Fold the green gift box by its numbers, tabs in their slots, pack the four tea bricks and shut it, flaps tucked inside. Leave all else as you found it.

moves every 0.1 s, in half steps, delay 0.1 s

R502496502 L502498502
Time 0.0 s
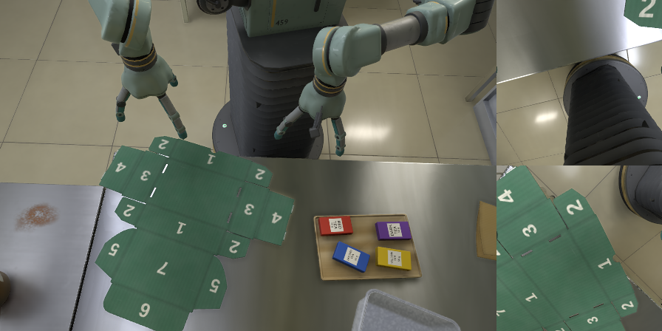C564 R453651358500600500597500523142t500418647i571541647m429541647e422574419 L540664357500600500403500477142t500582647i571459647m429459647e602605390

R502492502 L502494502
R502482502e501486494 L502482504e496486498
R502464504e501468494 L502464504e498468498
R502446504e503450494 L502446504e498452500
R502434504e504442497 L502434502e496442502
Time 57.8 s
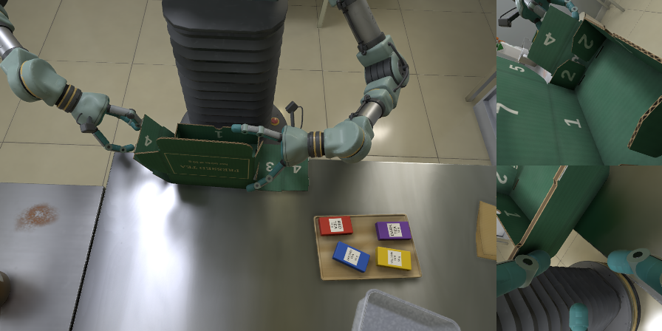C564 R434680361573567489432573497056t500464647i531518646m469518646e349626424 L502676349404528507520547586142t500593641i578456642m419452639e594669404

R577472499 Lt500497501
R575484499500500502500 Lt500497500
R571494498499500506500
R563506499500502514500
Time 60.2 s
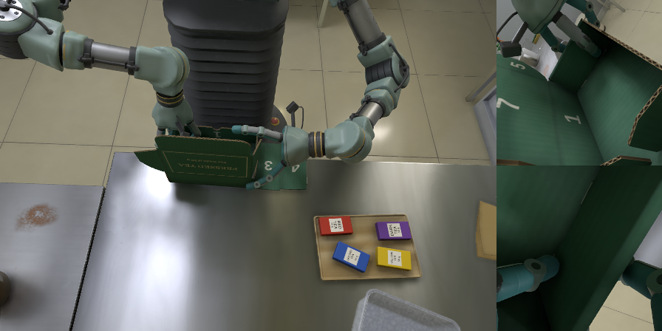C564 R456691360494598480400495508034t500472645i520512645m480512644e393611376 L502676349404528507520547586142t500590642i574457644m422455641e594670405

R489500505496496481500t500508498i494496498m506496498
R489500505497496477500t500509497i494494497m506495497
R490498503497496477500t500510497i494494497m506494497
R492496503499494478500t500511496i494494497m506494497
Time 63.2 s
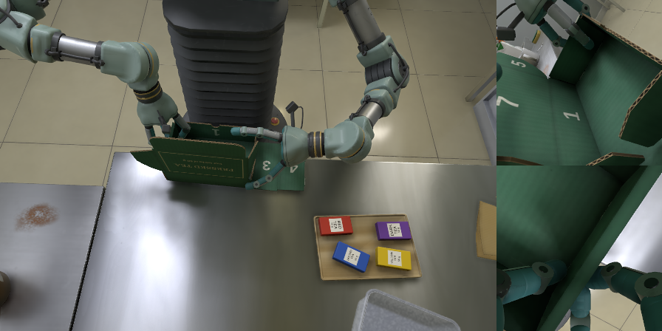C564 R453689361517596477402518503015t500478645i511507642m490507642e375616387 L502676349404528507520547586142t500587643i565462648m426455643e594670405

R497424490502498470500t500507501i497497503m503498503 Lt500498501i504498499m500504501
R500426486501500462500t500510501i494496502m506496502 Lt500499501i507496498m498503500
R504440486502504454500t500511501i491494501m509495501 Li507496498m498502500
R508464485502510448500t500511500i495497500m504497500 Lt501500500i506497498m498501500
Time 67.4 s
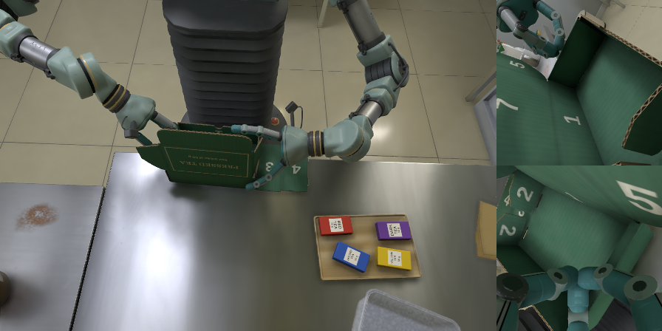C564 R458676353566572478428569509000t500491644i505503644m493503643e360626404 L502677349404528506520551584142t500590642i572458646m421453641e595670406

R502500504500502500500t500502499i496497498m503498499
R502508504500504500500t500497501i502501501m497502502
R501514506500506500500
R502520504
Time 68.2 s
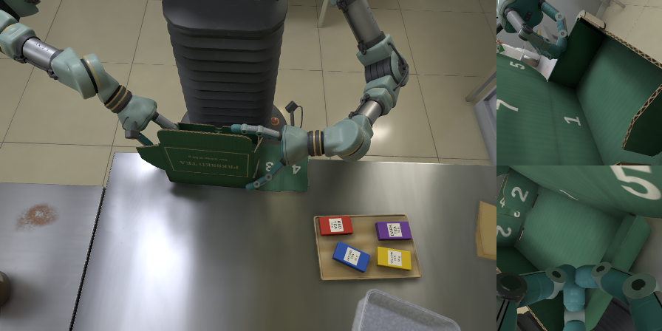C564 R458679353566571476429569511000t500489645i506500643m493498642e360628404 L502677350404528506520551583142t500590642i572458646m419452640e594670406

Rt500501500m497507503 Lt500505497i504498497m497498498
Lt500507495i509495493m495498495
Rt500502499 Lt500503497i508495494m497499497
Lt500501499m500501500
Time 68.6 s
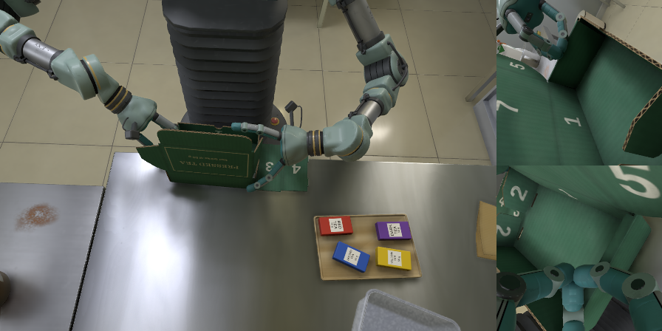C564 R458679353566572476429569511001t500487646i506499643m493497642e361628404 L501677350404528506520551583142t500596638i579454641m416450637e594670406

hold
hold
L504500500m501501501
L504500498
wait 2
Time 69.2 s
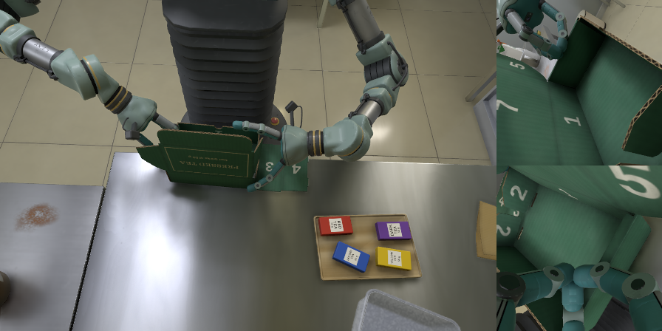C564 R458679353566572476429569511001t500487646i506499643m493497642e361628404 L502677350404528506520551583142t500596638i582452638m416451638e594670406

hold
R506524499 L524496499
L549494498
R508518501 L581492496
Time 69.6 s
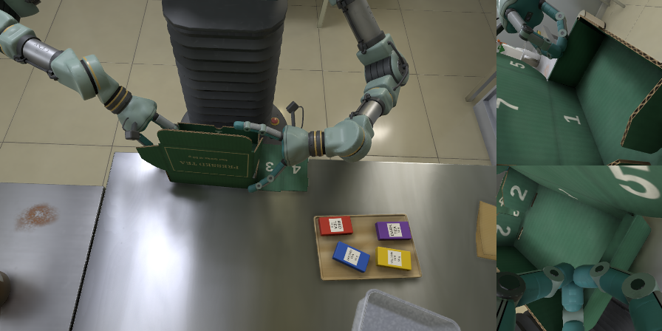C564 R458679353566572476429569511001t500487646i506499643m493497642e361628404 L503677349404528506520551583142t500596638i582452638m417452638e595670406

R508506501 L599488498498502500500t500495503i496503503m505503503
R508496501 L607476501479506491500t500488508i489507508m512507508
R508486501 L604462508454512478500t500488508
R506474501 L589446517426518465500t500490505i490506505m509505505
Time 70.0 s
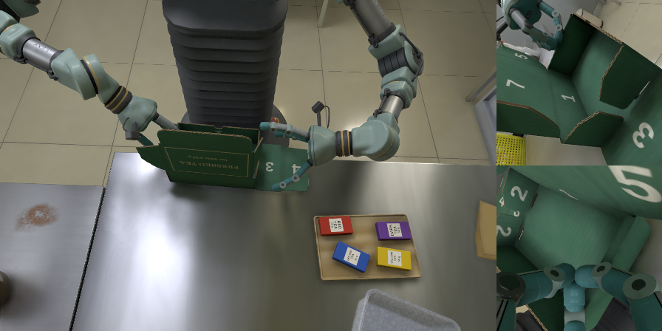C564 R459678353565572477428569512001t500488646i506502644m492500643e361627404 L519675349405531505523556580142t500588643i576456643m424456643e602665409

R503462504500502502500 L572438521410526457500t500491502i490506502m508505503
R498454516509512507500t500494501i506504502m494505502 L544438519403534450500t500493501i490506501m509505502e546424504
R495454528524528515500t500482502i517510503m484510503 L516442516408538447500t500495500i489506500m512507501
R497464544543552527500t500476501i523514502m479513502 L491452509420538448500t500496500i490506500m510506500
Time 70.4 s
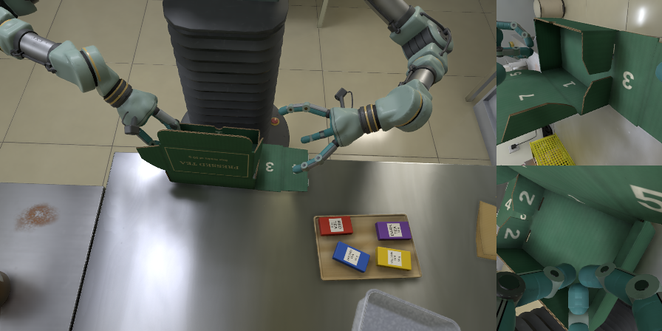C564 R459673354563574476427567516010t500486646i509505646m488506645e361625403 L531666351416554497549578539134t500577647i563464647m435462647e614651413

R500474550556574539500t500481500i519511500m483510500e555430430 L477460503433536454500t500491500i490506500m509506500
R516484538561592542500m490506500 L470468500446534459500t500491500i490506500m509506500
R532490518561602542500t500497500i505503500m496502500 L468472500456532462500t500491500i490506500m510506500
R551496496558610537500m499501500 L466474500462530465500t500492500i490506500m510505500
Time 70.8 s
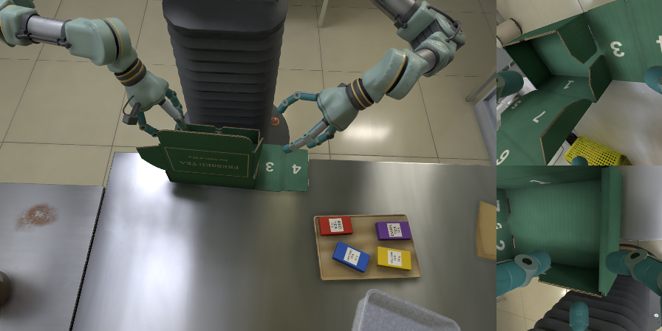C564 R459669360541589480430544556054t500464646i529517646m470517647e368615394 L529661351430571489571570501111t500568647i552470647m446469647e614643407

R563502481552612536500 L466476500464530465500t500492500i489506500m510505500
R572518470540610535500 L464476502466532466500t500491500i489506500m510506500
R575534465530600532500 L464476502466532464500t500491500i490506500m510506500
R558556471519572522500 L464476502468534464500t500491500i490506500m510506500
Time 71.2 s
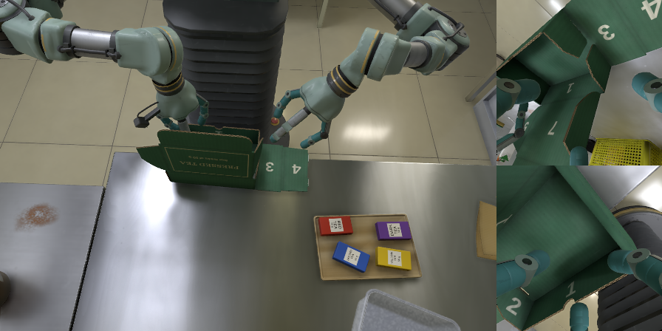C564 R469671357509600495483506598056t500463647i531518647m469518647e392609377 L523657351445582483582549470082t500556647i538478647m459477647e610636398

R536572482511542511500 L464476502470534464500t500491500i490506500m511506500
R513574493503518504500 L462476501472534462500t500490500i489506500m511506500
R502564498 L460476501472534462500t500488500i490505500m511506500
R498540502 L464478502476534463500t500488500i495503500m505503500
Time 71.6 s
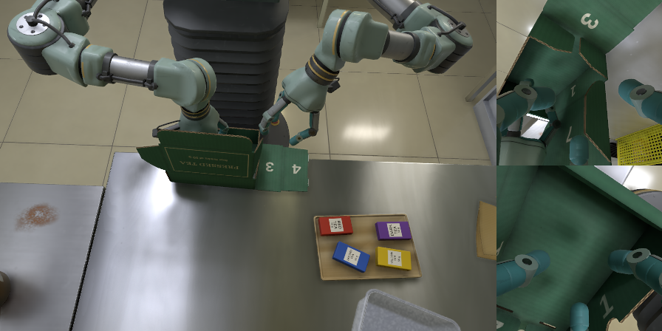C564 R475683354500600501508499600056t500463647i531518647m469518647e406615370 L517654350459589478581524447055t500544647i526485647m472484647e603628388

R500520502498500500500 L470480500480532467500t500487500i497502500m505503500
L480486502487522476500t500487500
Lt500496499i494503498m506504498
Lt500489495i484509492m517510492
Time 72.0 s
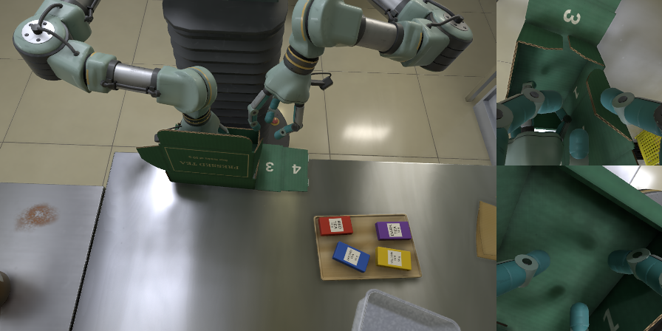C564 R475687354500600501509499600056t500463647i531518647m469518647e407619370 L513651350471592473574503433036t500528647i521488647m478487647e595619381

Lt500496499i496502499m504502499
Lt500490497i492505496m508505496
Lt500502502i509495504m491495504
Lt500503502
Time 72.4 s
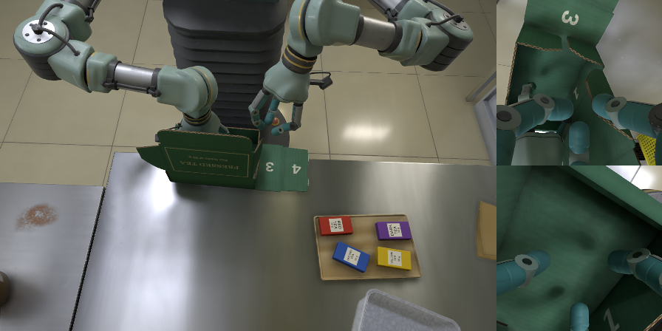C564 R475687354500600501508499600056t500463647i531518647m469518647e407619370 L513651350472592473573503432018t500521645i513493643m487492643e594618380

R498496502
R496496502 L496498503
L493498505
hold
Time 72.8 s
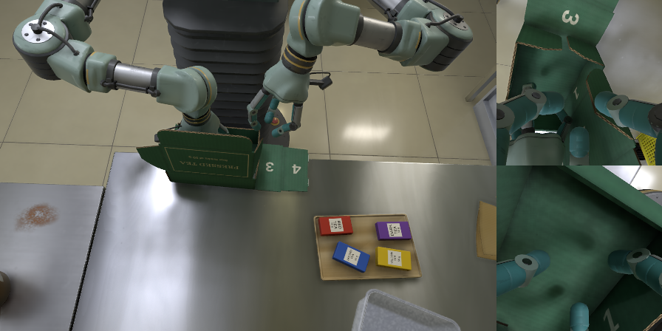C564 R475687354500600501508499600056t500463647i531518647m469518647e407618370 L513651350472592473573503432032t500524646i520488646m479488647e594618380

hold
hold
R500500502 L498498500
R498512502 L493500489
R496524502 L485504476
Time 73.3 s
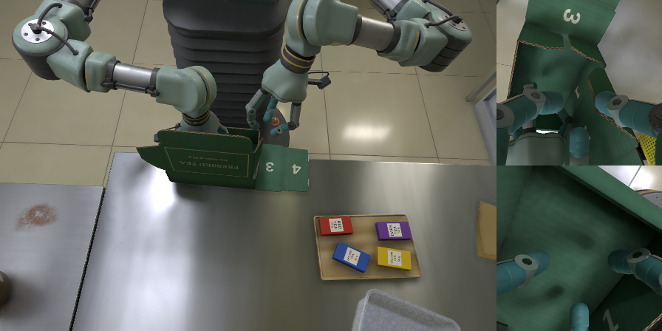C564 R475687354500600501508499600056t500463647i531518647m469518647e407618370 L512651350472592473573503432032t500524646i521488646m479488647e594618379

R496532502 L478508463
R496532500 L473510456
R498530502 L472510452
R500524502 L473510454498506500500
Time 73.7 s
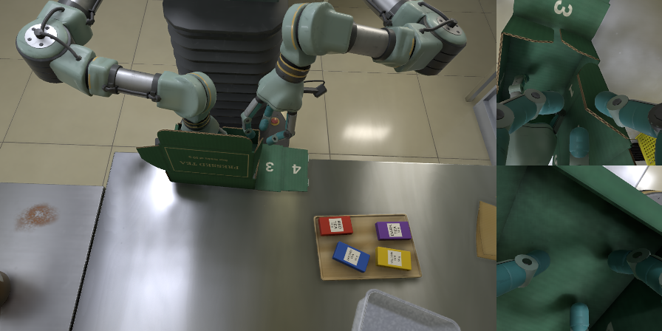C564 R474691354500600501508499600056t500463647i531518647m469518647e407622371 L510652346472592474573503432032t500524646i521488646m479488647e591618377

R500516502 L478508467491526493500
L488506480485550488500
L497504488484572486500
L507504491485582488500
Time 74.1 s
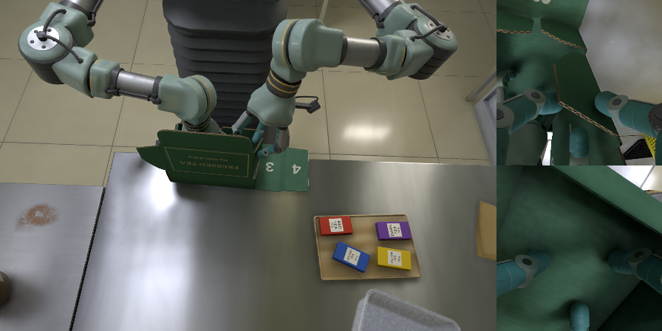C564 R474693354500600500509500600057t500463646i531518646m469518646e407623371 L505654339472592474564498424032t500524646i521488646m479488647e586618375

L513502492487584492500
R500514504 L515500494489586495500
Rm499499501 L515500492489586495500
L513500490488588497500t500499500
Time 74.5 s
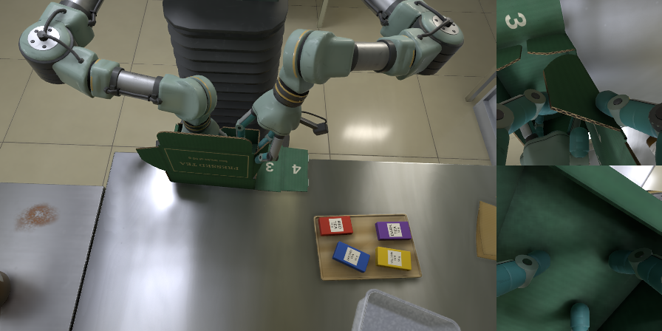C564 R474693353500600500509500600057t500464646i532519646m469519646e407623371 L507655338467592480528489405033t500525647i520488646m479488647e589617376

L512500487488588497500
L510500487488588499500i501501500
L508500485488588499500t500498500
Rt500500501 L504500482488588501500
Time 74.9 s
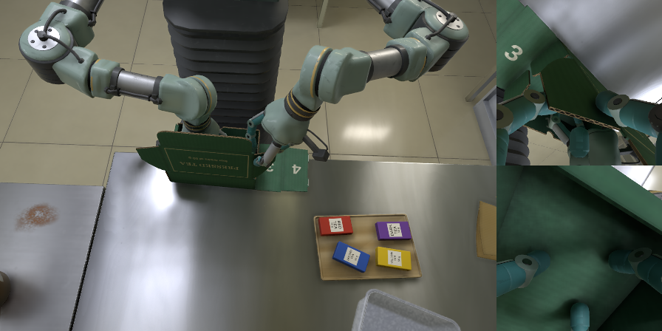C564 R474693354500600500509500600057t500464646i532518646m469518646e407623371 L510656336462592494472482406033t500525647i521487646m479488647e590615377

Ri499499502m498499502 L502500480490588501500
L500500480490588501500i501502501
L498500480490588503500i501502500
Rt500501500i499500501 L498500480490588503500
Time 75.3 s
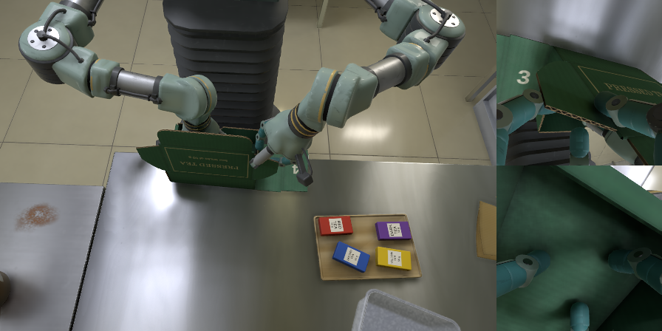C564 R474693354500600500509500600056t500463647i532518647m469518647e407622371 L510656333462592508430477432032t500524647i521487647m479488647e585611374

Rm497500501 L496500481491580505500t500500499i500502500
L496500485493568505500i500502500
L495498491496546503500
hold
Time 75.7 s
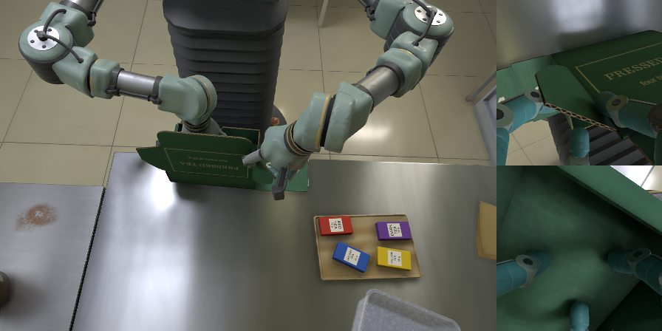C564 R474693354500600501508499600056t500464647i532518647m469518647e407622371 L510656330466592521408473472032t500524646i521488647m479488647e577607370

Lt500500501
hold
Rm496500500
Ri499500500
Rt500501499
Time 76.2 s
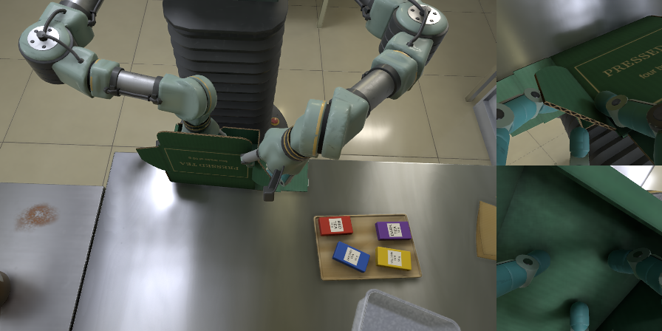C564 R474693354500600500508500600056t500464647i532518647m469518647e407622371 L510656329468592523406472482032t500524647i521488647m479488647e574606369

Li499502499
L500500500
hold
Rm499500501
Rt500504499i495497499m504497499
Rt500507499i490494498m509495498 Li500501500
Rt500509498i488493497m511494497
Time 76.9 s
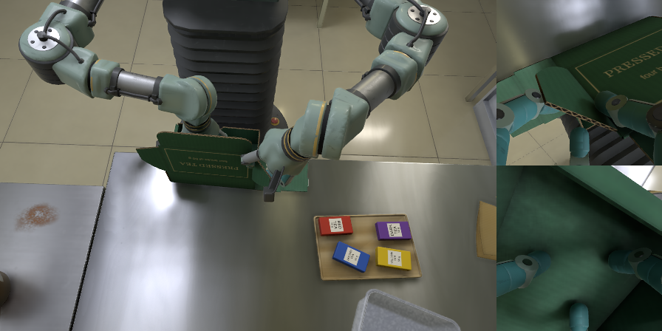C564 R474693354500600501508499600055t500465646i531518646m469517646e407623371 L510656329468592523406472482032t500524647i520489646m479488647e574607369

Rm509495498
Rt500502500i499500500m501500500 L498496500498512500500
Rt500495502i510506503m491506503 L497496496496536502500
Rt500493503m490506503 L493498491494556503500i501500501
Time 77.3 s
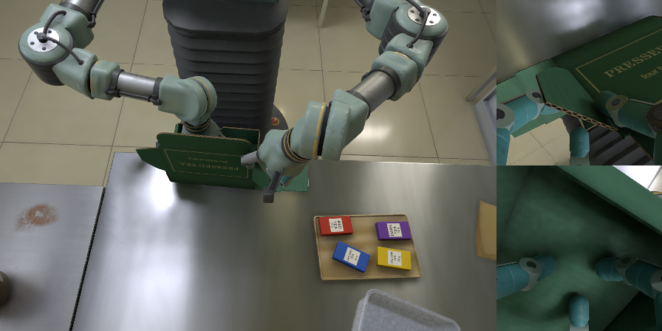C564 R474693353500600499509501600038t500469644i522513644m478513644e407623371 L510656329469592524405472485031t500524647i520489646m479488647e574606369

Rt500493503i511506503m490506503 L491498491495558505500t500500499
Ri510506503m491506503 L493498495498538504500
Rt500494502i509506502m491505502
Ri509505503m491505502 Lt500501500i502501500
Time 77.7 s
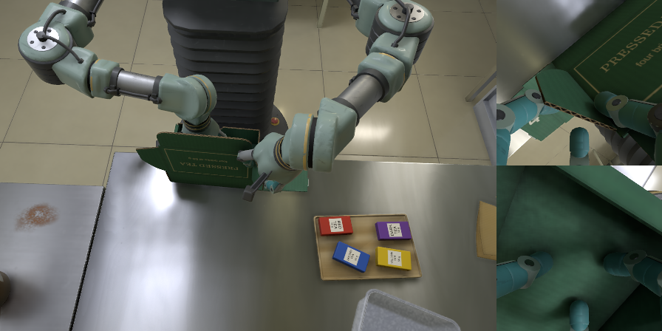C564 R474693353500600499509501600050t500466646i528516645m472516646e407623371 L509656327474592530406469512032t500524646i520488647m479488647e566604367

Rt500493502i509505503
R500498502500500500500m492505502
Rt500493501i508505502
Rt500494501i507505502 Li502501500
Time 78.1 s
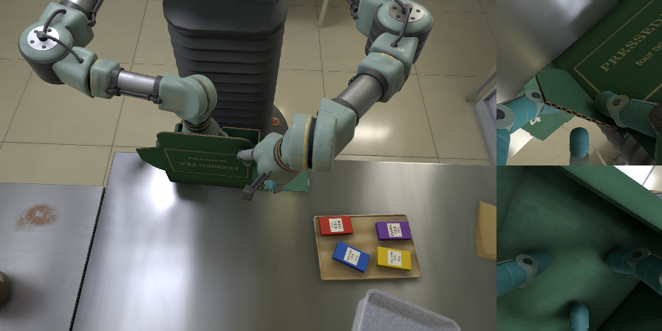C564 R475693353500600500509500600057t500464647i531517646m467519647e407622371 L509656327474592530406469513032t500524646i520488647m479488647e566603367

Rt500501499m498501501
Rt500504499
Rt500505499i503502501m500499501 Lt500500501i502500500
R497508506m501499500 L501498506500494500500
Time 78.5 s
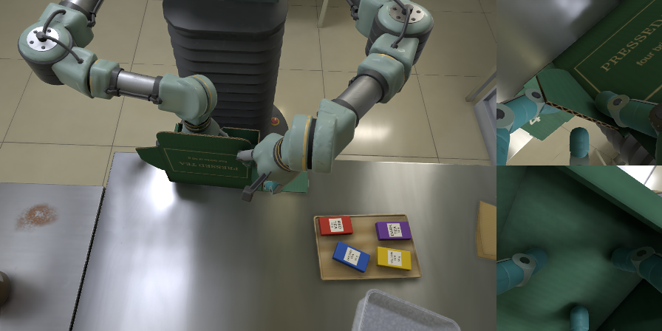C564 R475693353500600500509500600064t500461647i534520647m464521648e407622371 L509656327474592530406469513032t500524646i521488647m479488647e566603367

R497518508500498500500i501501500m502499500 L503498506500486498500
R497522508m503499500 L507498511502462496500
Ri500501501m504499500 L510498515505436495500
Ri499501501m505499500 L512498520509416493500
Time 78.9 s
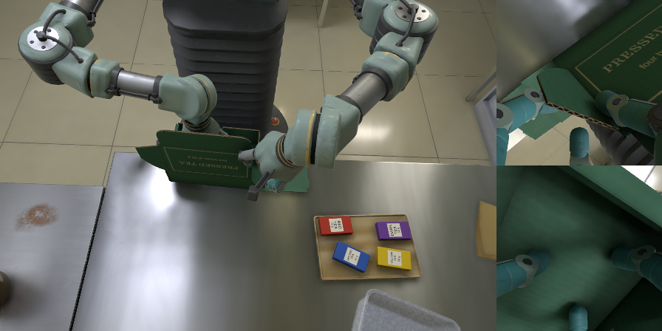C564 R475693354501600500508500600062t500464647i535519647m464519647e407622371 L510656328473592528405470506033t500525647i521488646m479488647e568604368

Ri498501501 L510496521511408493500
Ri497501501m506499500 L508496519513404493500t500499499
Ri496501501m507499499 L504494517517404492500t500500499i502499500m499499500
Rm508499499 L506494515519404492500t500509499i508495500m492495500
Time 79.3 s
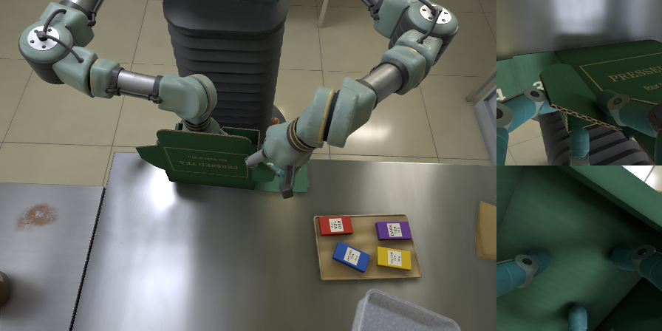C564 R475693354501600500508500600062t500463647i535519647m464519647e407623371 L511656331464592516416476451034t500525647i522488646m479488647e580608372

Ri495501501m508499499 L507494513523404495500t500513499i509494500m490494500
Ri494500501 L511494509521412496500t500509500
Rm504499500 L511494505521424496500
Rt500501500i493500501 L510496503514448498500
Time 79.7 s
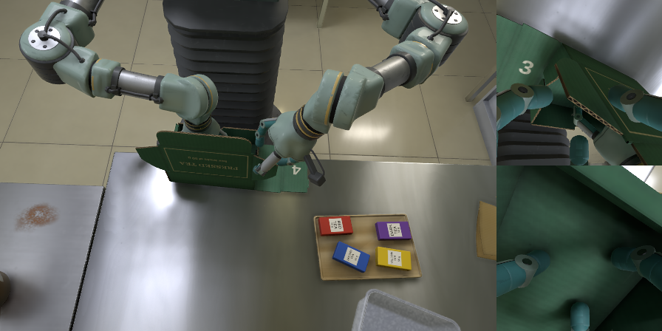C564 R475693354499600500508500600058t500463647i535519646m470518646e407622371 L513655333461592507453486413055t500536646i530483647m470483647e587611375

L504496502508470499500
Ri492500500m502499500 L500498502
Rm501500500
Ri491500500
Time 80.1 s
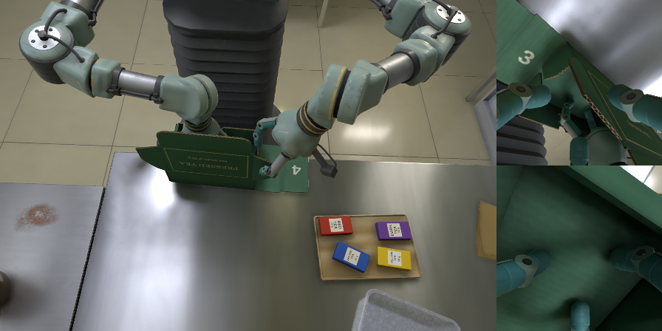C564 R475693354499600500508500600057t500463647i534519647m471518646e408622371 L514655333461592504469491405056t500537647i531482647m469482647e589612376

Rm500500501
Rt500501500i491500501m499500501 L504498500500502500500
R498518504500502498500i490499501 L524494501500504504500
Rm498500501 L548492502497508510500
Rt500501500 L579496510492512517500
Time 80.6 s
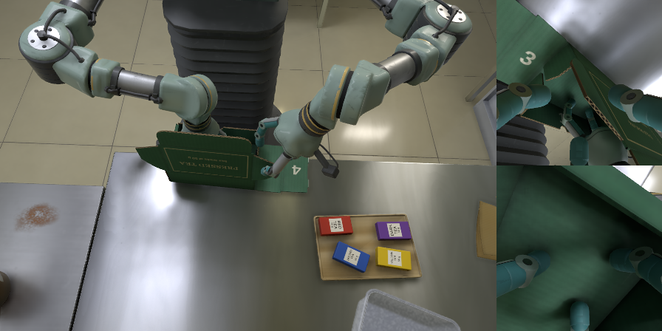C564 R474693354499600500508500600056t500464646i533518647m470517646e407622371 L516655333460592504468491406056t500537647i531482647m469482647e590612377

Rm499501501 L596510524487518521500
Ri491500500m499501501 L591540551481526524500
Rm498501501 L575570578477532525500
L561590596473534525500
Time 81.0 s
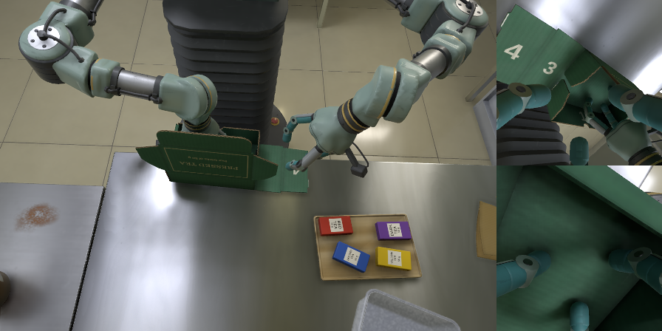C564 R474693354499600500508500600056t500464646i532518647m470518646e407622371 L530658337450586502460479411056t500537647i531482647m469482647e603616386

Ri490499499 L556596601471532525500
L554596601471530525500
Rm497501501 L551594593473528523500
Rt500500501i493500500 L538594571480520518500
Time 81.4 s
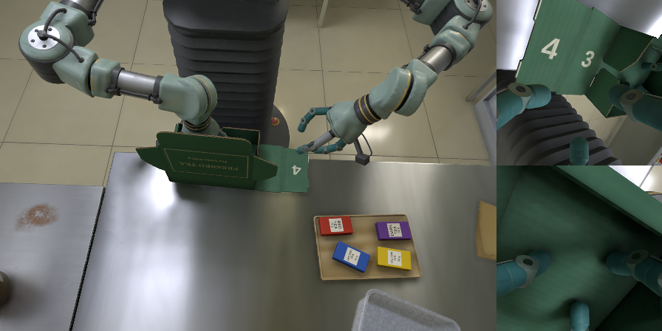C564 R474693354500600500508500600053t500464646i528518646m470518646e407622371 L539674354438578499449458425056t500537647i531482647m469482647e619627407

Ri496500501 L519590545487514510500
Ri498501501m495501502 L497582524493506505500
Ri500501501 L476566511
Ri501501501m495502502 L451540506
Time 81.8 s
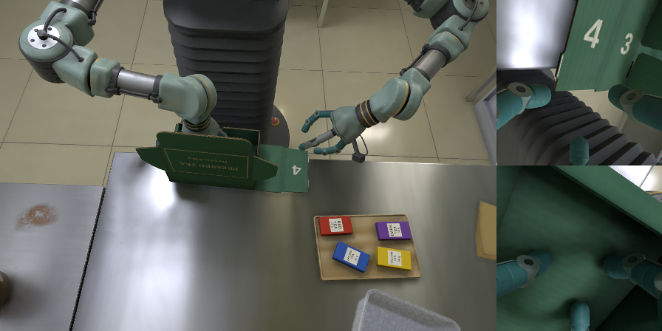C564 R474693354500600499509501600051t500465647i525518646m471518646e407623371 L543687361433574498446449433056t500537647i531482647m469482647e624632418

Rt500499500i503501501m494501502 L431516506
Ri504501501 L419498504500500498500
Rt500498500i505501501m493501502 L421486505498500496500
Ri506501501 L435468504499500490500
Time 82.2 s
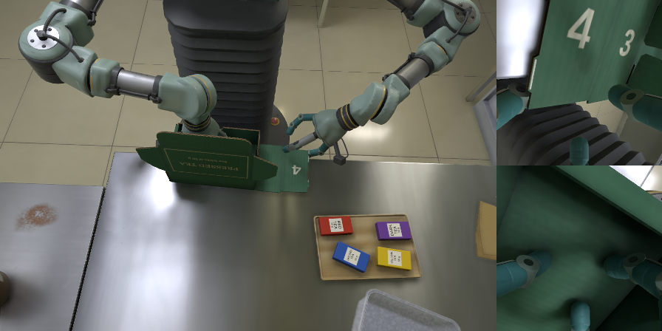C564 R474693354500600500509500600051t500465647i526518646m471518646e407623371 L533692362433574498446449433056t500537647i531482647m469482647e620637414

Ri507501501m492502502 L449454504498498484500
Ri508501502m491502502 L457444503499498476500
Ri508501502 L458446501498496468500
Ri508501502m490502502 L452448500497496457500
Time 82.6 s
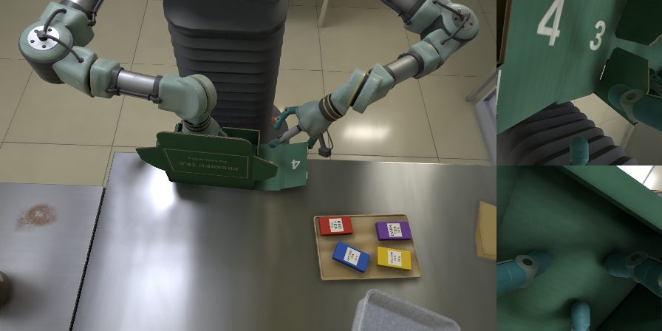C564 R475693354501600500509500600052t500464646i528518645m471518646e407623371 L524686363439579497443453433057t500537647i533481647m469482647e617635406

Ri508502502 L446454500496496451500i497502500
Rt500498501i508502503m491502503 L441458501495494445500i496503500
Ri508502503 L437464501495494445500
Ri508503503 L431470502495494445500i496504499
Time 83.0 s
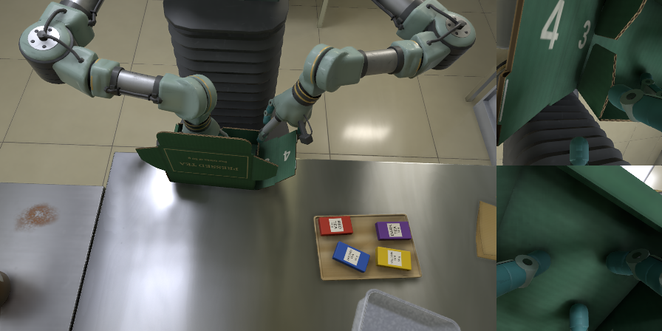C564 R475693354501600500509500600056t500464646i530517646m468518646e407623371 L516679363465593494433470432058t500537647i533480647m469482647e605628390

L429476502494494451500i496504499
Rm494502502 L435482502495496457500i497505499
Ri507503502m495502502 L453486502497498471500
L488486503499502490500
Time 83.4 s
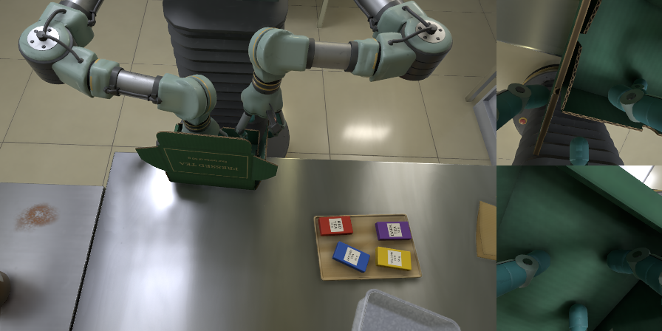C564 R475693354501600500508500600058t500464647i531517646m466518647e407623371 L506675363492599490430487430056t500537647i531482647m469482647e583617373

Ri507503502m496501502 L524484501501508510500
L561480497501514528500
Ri506503502m497501501 L583476494501520540500
Rm498501501 L597474494500522546500i499501499
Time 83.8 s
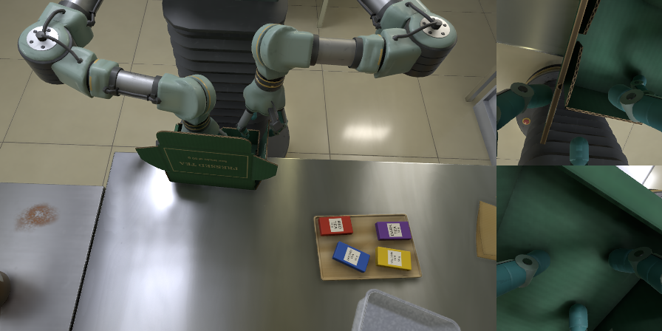C564 R475693354501600500508500600059t500463647i533518647m466518647e407623371 L510673363485598491427483434055t500537647i530484646m469482647e585616374

L602476490498528546500i499500500
Rt500499500m498501501 L608488487493536543500i500499500
Ri504503502m499501501 L613498479485544539500i501498501
L616510474478552536500i502498500
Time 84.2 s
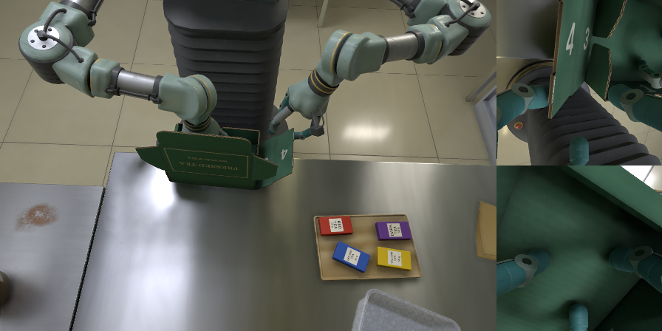C564 R475693354501600500509500600059t500463647i533518647m467518647e407623371 L526669361459591495424462447055t500537647i530483646m469482647e610621394

Rt500500501i503503502 L614520469470556531500
Rm500501501 L609538469465560526500
Ri502503502 L592554469461560522500
L564576473460556515500
